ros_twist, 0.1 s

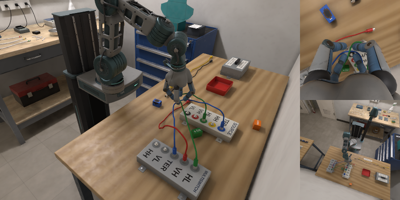R 493 35 97, 3 20 -98, 93 36 11, 32, tips 0 -26 158, 22 0 157, 0 26 158, -26 0 158. Base. Camera 816 -606 583, -49 65 -58, 79 62 2

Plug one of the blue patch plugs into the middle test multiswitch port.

twist: {linear: {x: -0.041, y: 0.085, z: -0.176}, angular: {x: -0.09, y: -0.08, z: 0.62}}
gripper: {position: 0.033}
thumb: {thumb_x: 0.000, thumb_y: 0.000, thumb_z: 0.000}
index: {index_x: 0.014, index_y: 0.000, index_z: -0.001}
middle: {middle_x: 0.000, middle_y: 0.000, middle_z: 0.000}
ring: {ring_x: 0.000, ring_y: 0.000, ring_z: 0.000}
cmd_vel: {linear: {x: 0.002, y: 0.000}, angular: {z: -0.02}}
